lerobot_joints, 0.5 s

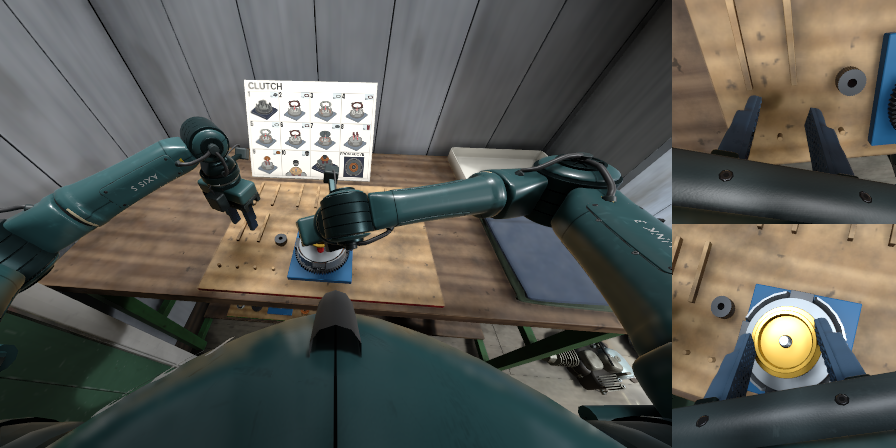R joints 80 19 -94 119 -138 82 83, 423 32 115, 55 22 -80, 35 -94 -1, 55. L joints 64 45 -63 101 -107 100 26, 468 220 96, 0 -1 -100, -41 -91 1, 42. Torso joints 372. Base. Head 0 49. Camera 107 0 497, 66 0 -75, 0 -100 0
{"right_j1.pos": 80.0, "right_j2.pos": 19.2, "right_j3.pos": -93.7, "right_j4.pos": 119.4, "right_j5.pos": -137.6, "right_j6.pos": 82.3, "right_j7.pos": 83.2, "right_grip.pos": 50, "left_j1.pos": 63.6, "left_j2.pos": 45.0, "left_j3.pos": -62.6, "left_j4.pos": 100.8, "left_j5.pos": -106.6, "left_j6.pos": 100.5, "left_j7.pos": 25.6, "left_grip.pos": 38, "t1.pos": 372.0, "forward.pos": 0.0, "left.pos": 0.0, "turn_left.pos": 0.0, "pan.pos": -0.1, "tilt.pos": 48.8}

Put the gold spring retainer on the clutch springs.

{"right_j1.pos": 80.0, "right_j2.pos": 19.2, "right_j3.pos": -93.7, "right_j4.pos": 119.4, "right_j5.pos": -137.6, "right_j6.pos": 82.3, "right_j7.pos": 83.2, "right_grip.pos": 64, "left_j1.pos": 63.6, "left_j2.pos": 44.8, "left_j3.pos": -62.6, "left_j4.pos": 100.8, "left_j5.pos": -106.7, "left_j6.pos": 100.5, "left_j7.pos": 26.5, "left_grip.pos": 38, "t1.pos": 371.9, "forward.pos": -0.1, "left.pos": 0.0, "turn_left.pos": 0.0, "pan.pos": 0.0, "tilt.pos": 48.8}
